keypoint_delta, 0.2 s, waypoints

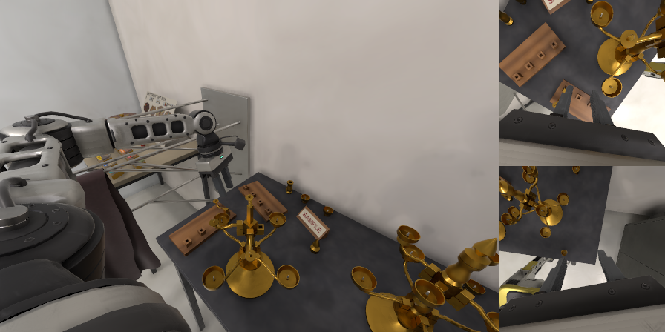R 418 189 -71, 7 98 19, 93 0 -38, 59. L -71 373 452, 25 96 -10, -37 0 -93, 33. Base. Head 42 33. Camera 558, 0 54 84, 100 0 0

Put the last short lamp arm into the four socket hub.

R500500500 L492539531487500494505500484 B500500500
